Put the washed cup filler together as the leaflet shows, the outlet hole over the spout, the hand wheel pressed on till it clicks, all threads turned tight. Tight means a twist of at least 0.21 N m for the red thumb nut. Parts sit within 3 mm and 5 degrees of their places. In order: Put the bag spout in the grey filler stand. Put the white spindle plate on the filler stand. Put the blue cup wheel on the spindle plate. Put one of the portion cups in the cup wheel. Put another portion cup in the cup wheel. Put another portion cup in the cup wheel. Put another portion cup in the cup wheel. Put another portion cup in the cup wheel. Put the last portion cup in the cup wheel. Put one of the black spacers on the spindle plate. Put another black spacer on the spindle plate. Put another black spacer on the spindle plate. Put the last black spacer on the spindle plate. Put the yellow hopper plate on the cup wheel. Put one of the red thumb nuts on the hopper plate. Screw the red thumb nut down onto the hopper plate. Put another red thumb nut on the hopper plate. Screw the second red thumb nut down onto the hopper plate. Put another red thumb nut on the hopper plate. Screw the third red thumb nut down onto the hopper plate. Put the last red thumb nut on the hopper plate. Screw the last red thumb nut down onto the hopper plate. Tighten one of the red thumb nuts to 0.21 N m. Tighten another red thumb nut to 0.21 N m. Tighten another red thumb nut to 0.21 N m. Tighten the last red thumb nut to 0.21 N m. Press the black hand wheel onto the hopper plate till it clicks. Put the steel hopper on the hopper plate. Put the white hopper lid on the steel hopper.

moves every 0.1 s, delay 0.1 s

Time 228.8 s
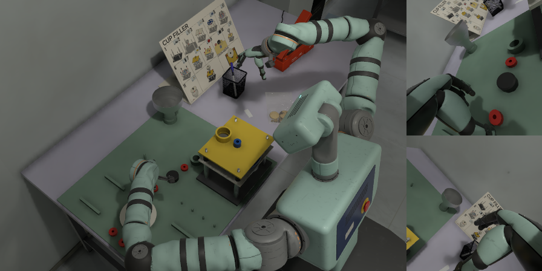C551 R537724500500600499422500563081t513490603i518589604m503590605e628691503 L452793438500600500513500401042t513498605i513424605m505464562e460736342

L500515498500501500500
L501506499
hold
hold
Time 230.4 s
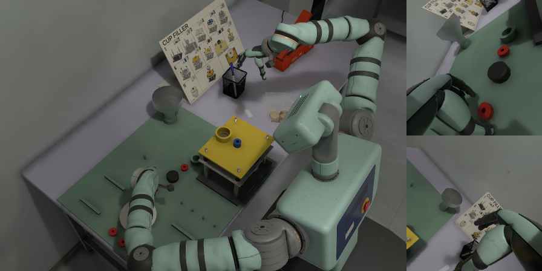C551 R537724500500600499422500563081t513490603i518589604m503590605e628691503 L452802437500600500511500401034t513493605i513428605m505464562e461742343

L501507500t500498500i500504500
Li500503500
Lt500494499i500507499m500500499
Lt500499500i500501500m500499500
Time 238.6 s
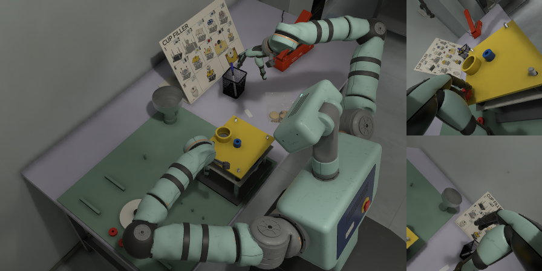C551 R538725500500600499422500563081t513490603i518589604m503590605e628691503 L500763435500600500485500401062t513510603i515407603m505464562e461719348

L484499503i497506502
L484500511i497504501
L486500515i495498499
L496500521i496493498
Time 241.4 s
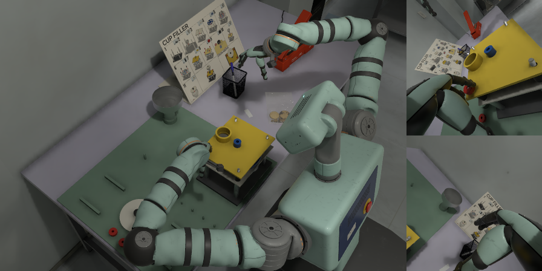C551 R538724500499600500422500563081t513490603i518589604m503590605e628690503 L497763435500600501482501402060t513510603i526411604m505464562e461719345

L496503527i482502499
L501503515i480498498
L507502497i484503499
L513498486i495501499
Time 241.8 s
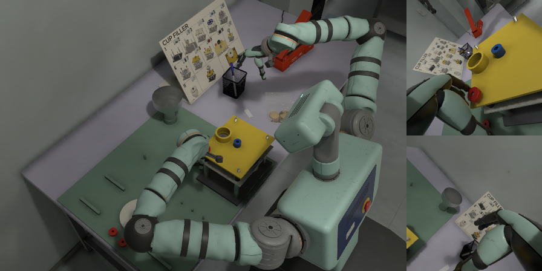C551 R537725501500600499422501563081t513490603i518589604m503590605e628690504 L497765443500600500484500401060t513511603i509413604m505464562e461721353

L515496483i500501500
L507496477i501506502
L495498473i502509504
L486499486i500511504
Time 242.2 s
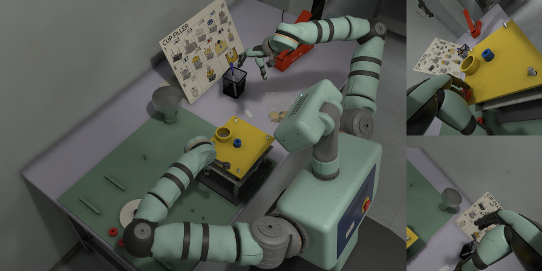C551 R538724500499600499422500563081t513490603i518589604m503590605e629691503 L501764435499600500485500401064t513510603i512405601m505464562e461719349

L481500502i498511503
L478501512i497507501
L483499516i499500500
L500498521i500495499
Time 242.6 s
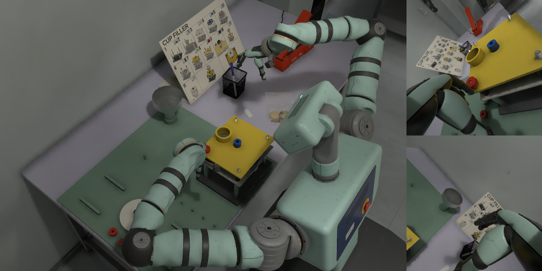C551 R537725500500600499422500563081t513490603i518589604m503590605e628690503 L493764436500600500485500401057t513511603i512418605m505464562e461720345

L514498523i501494499
L513498515
L506498505i502495499
Li501498500
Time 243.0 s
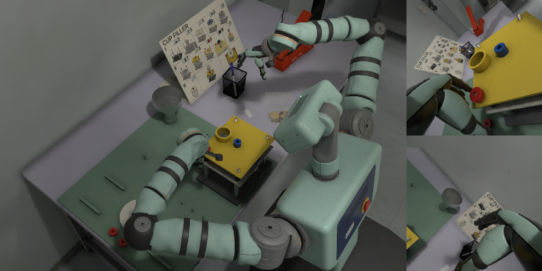C551 R538725500500600499422500563081t513490603i518589604m503590605e628691503 L496764444500600500485500401060t513510603i512412604m505464562e461720354

hold
L501499498
L506499493
L510498488
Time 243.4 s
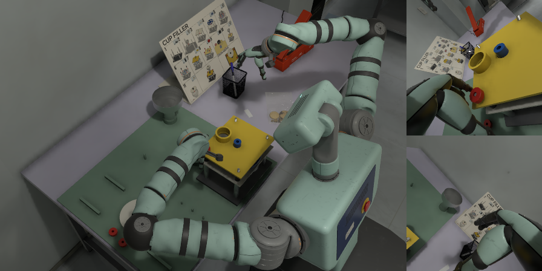C551 R537725500500600499422500563081t513490603i518589604m503590605e628691503 L497764443500600500485500401060t513510603i513411604m505464562e461720354

L512498486
L512498485i501502501
L504498478i501504502
L494499474i500505502
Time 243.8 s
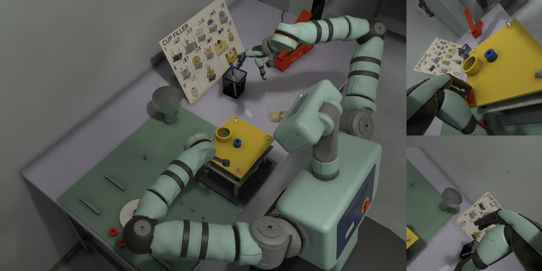C551 R538725500500600499422500563081t513490603i518589604m503590605e628691503 L501764438500600500485500401062t513510603i514408603m505464562e461719351

L487499487
L484499503i498504501
L485499511i498500500
L488499515i498496498
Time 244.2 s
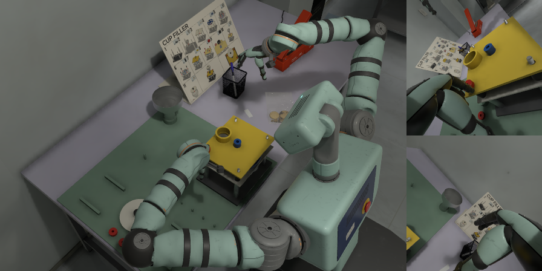C551 R537724500500600500422500563081t513490603i518589604m503590605e628690503 L496764434500600500485500401058t513511603i514417606m505464562e461719344

L497499521i498491497
L507499525i499486496
L516499513i501485496
L519499497i502490497
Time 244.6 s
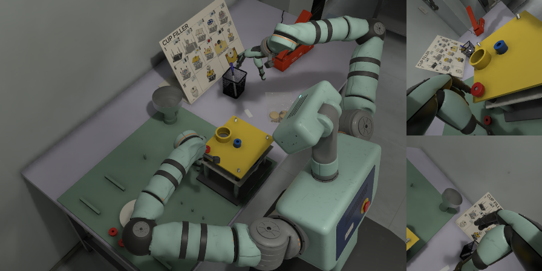C551 R537725500500600499422500563081t513490603i518589604m503590605e628690503 L495764442500600500485500401060t513510603i511411604m505464562e460720352

L519498487i501500500
L516498483i501503502
L501499478
L485499476i500503501
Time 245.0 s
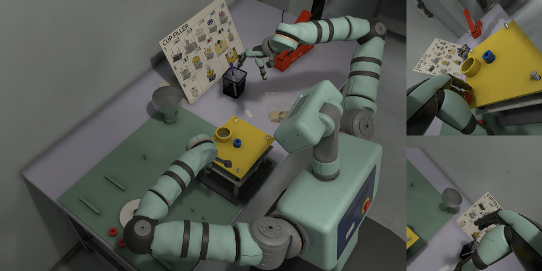C551 R538724500500600499422500563081t513490603i518589604m503590605e628691503 L502764437499600500485500401062t513510603i513409603m505464562e461719351

L477499486
L473499500i498501500
L480499516i499498499
L492499526
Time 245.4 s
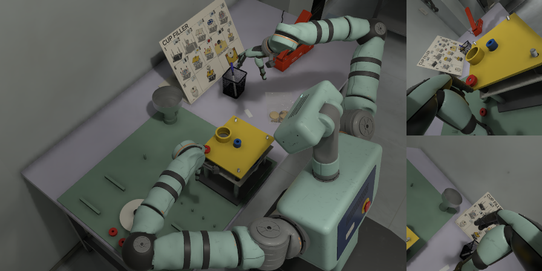C551 R537724500500600499422500563081t513490603i518589604m503590605e628691503 L492764434500600500485500401059t513511603i513414605m505464562e461720342

L508499525
L518498519
L515498510
hold
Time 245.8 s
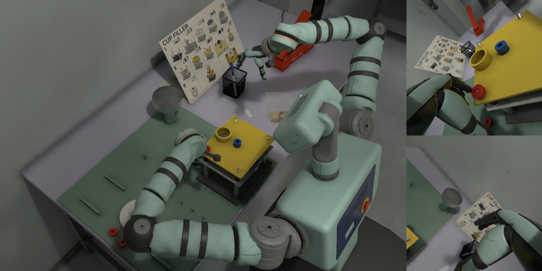C551 R537725500500600499422500563081t513490603i518589604m503590605e628691503 L495764444500600500485500401059t513510603i513414605m505464562e460721353

hold
hold
L506498494
L512498489
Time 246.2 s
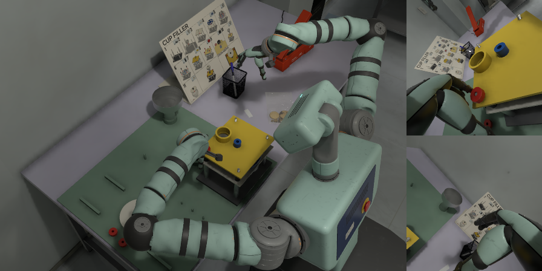C551 R537725500500600499422500563081t513490603i518589604m503590605e628691503 L496764444500600500485500401059t513510603i513414605m505464562e461721354

L516498486
L517498483e501493493
L503498476500501499500
L487499474
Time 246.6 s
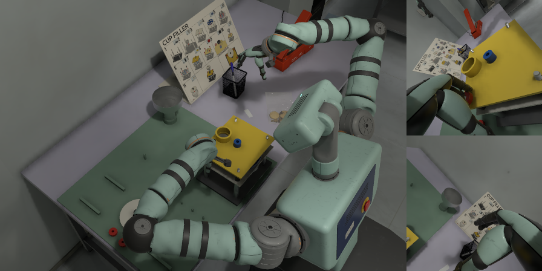C551 R538725500500600499422500563081t513490603i518589604m503590605e628691503 L502764437500600500485500401060t513510603i513413604m505464562e461718352

L483500488
L486499505
L486499513
L486499515
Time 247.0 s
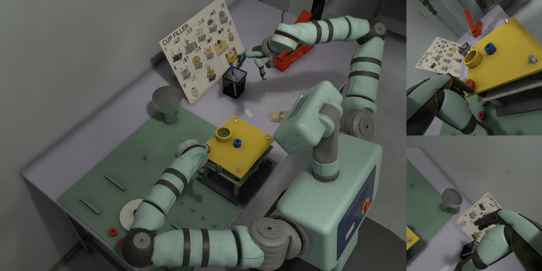C551 R537724500500600499422500563081t513490603i518589604m503590605e628690503 L495764434501600500484500401057t513510603i514418606m505464562e461719344

L499499521i499489496
L513498525i500488496
L514498517i501490496
L508498506i502492497
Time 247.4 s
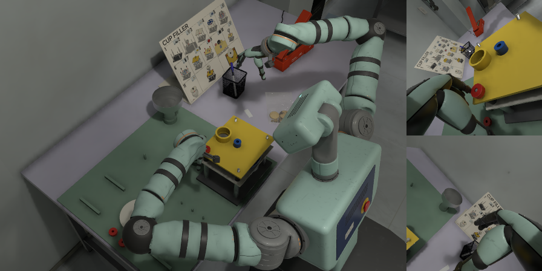C551 R537725500500600499422500563081t513490603i518589604m503590605e628690503 L495764443501600500485500401060t513510603i512412604m505464562e461720352

Li501499500
Li500501500
hold
hold
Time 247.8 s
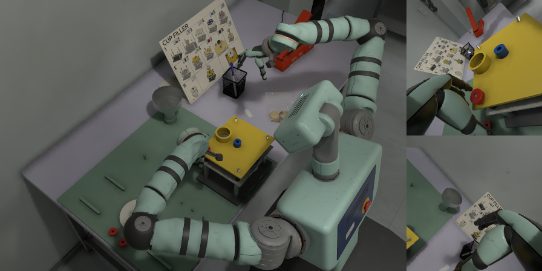C551 R538724500500600499422500563081t513490603i518589604m503590605e628690503 L496764444501600500484500401061t513510603i513411604m505464562e461720354

L501491500t500495501i500505501
L500484500t500489501i500510502
L497488502t500488501i500515502
L493498505t500487500i500515501
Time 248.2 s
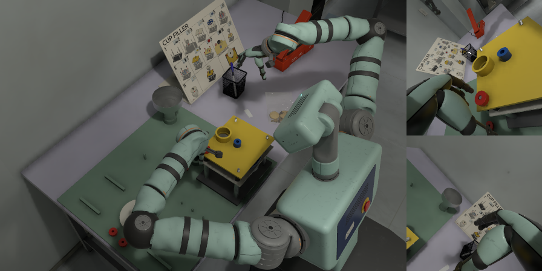C551 R538724500500600499422500563081t513490603i518589604m503590605e628690503 L496760444500600500484500401050t513503605i513418605m505464562e461718354

L488511510t500488500i500512500
L483523514t500498500i500501500
L481533516t500492500i500506500m500500499
L480539516t500496500i500503500m500500501
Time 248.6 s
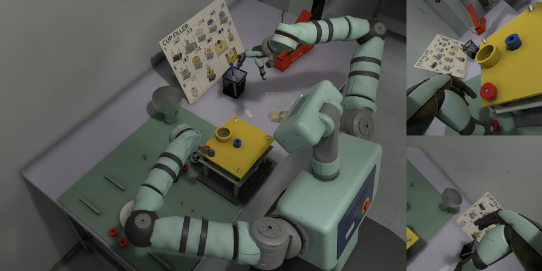C551 R537725500500600499422500563081t513490603i518589604m503590605e628690503 L490767450501600500484500401034t513493605i513430606m505464562e461722357

L481543516501499501500t500497500m499500500
L482544515m500500501
L485542512t500499500
L488538509
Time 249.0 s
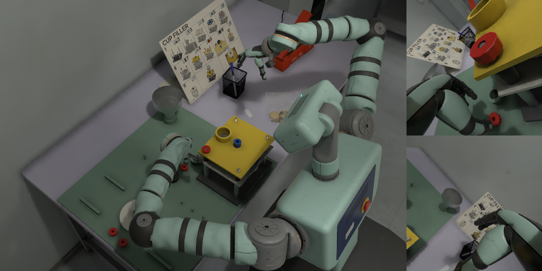C551 R537725500500600499422500563081t513490603i518589604m503590605e628690503 L482787457501600500485500401028t513489605i513434606m505464562e461735362

L492530506
L496520503
L499510500500500501500
hold
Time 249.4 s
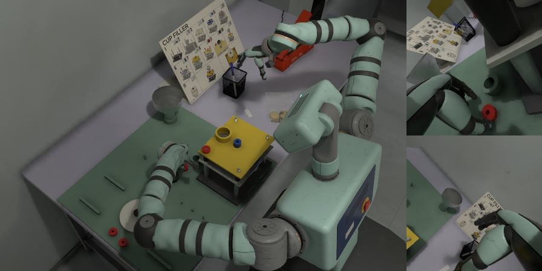C551 R537725500500600499422500563081t513490603i518589604m503590605e628690503 L478799460501600500485500401027t513488605i513434606m505464563e462743365

hold
hold
L502501499
L502505499
L501508498
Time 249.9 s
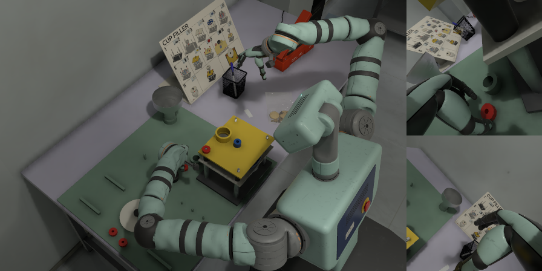C551 R537725500500600499422500563081t513490603i518589604m503590605e628690503 L479800460500600500485500401027t513488605i513434606m505464563e462744365

L501509498
L501508499
L501507499
hold
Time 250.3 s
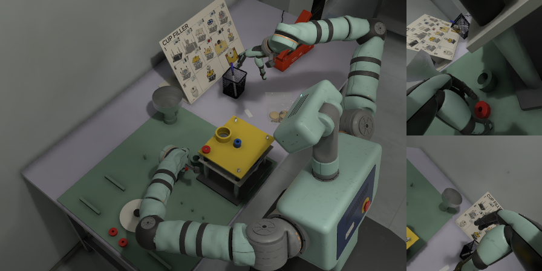C551 R537725500500600499422500563081t513490603i518589604m503590605e628690503 L479804460500600500485500401027t513488605i513434606m505464563e463747365

L500500499
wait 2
Lt500497500i500503500
Lt500495500i500505500
Li500506500
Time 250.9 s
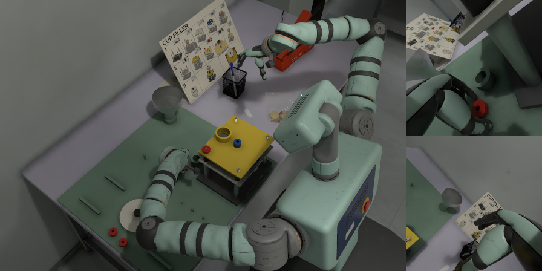C551 R537725500500600499422500563081t513490603i518589604m503590605e628690503 L479805460500600500485500401026t513488605i513434606m505464563e463748365

Lt500495500i500506500
Lt500496500i500506500
Lt500496500i500506500
Lt500495500i500506500
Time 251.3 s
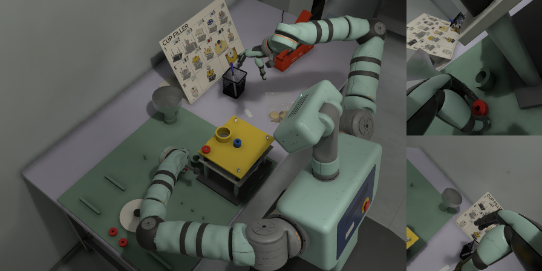C551 R537725500500600499422500563081t513490603i518589604m503590605e628690503 L479805460500600500485500401017t513482605i513441606m505464563e463748365

Li500506500
Lt500497499i501505499m500500499
Lt500493498i501508497m500500498
L501497499t500490497i501510496m500500497
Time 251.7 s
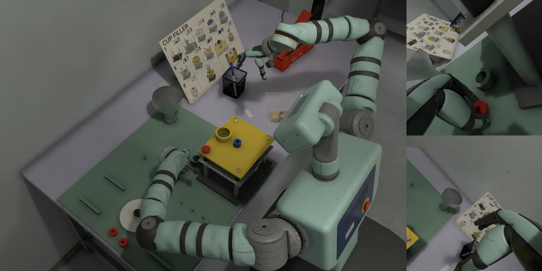C551 R537725500500600499422500563081t513490603i518589604m503590605e628690503 L479805460500600500485500401014t513481605i513445606m505464562e463747365

L501490499i501509497
L501481499t500488498i501510498m500500497
L503468499501501500500t501489498
L505456500500502500500m500500497
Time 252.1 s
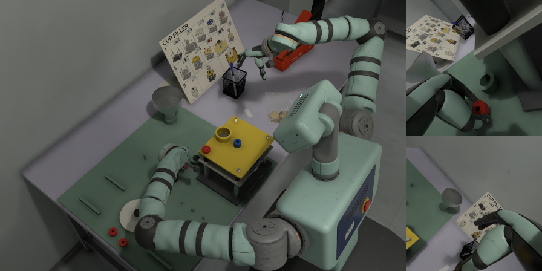C551 R537725500500600499422500563081t513490603i518589604m503590605e628690503 L479800459500600500485500401013t513480604i513445606m506463559e462745365

L507449500500505500500e497470503
L511447500500508500500
L517447500500509500500i502511497m500500497
L522448500500509499500
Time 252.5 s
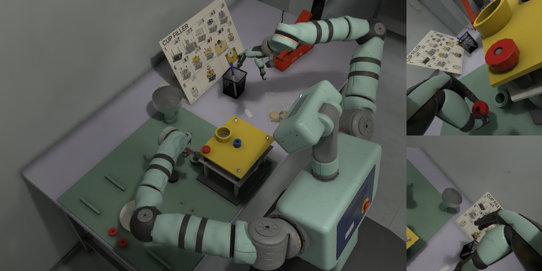C551 R537725500500600499422500563081t513490603i518589604m503590605e628691503 L483778460499600501477500403013t513480604i512445606m506463557e461733365

L528452500500509499500
L534457501500509500500m500499498
L540463501499509500500
L545468501499509500500
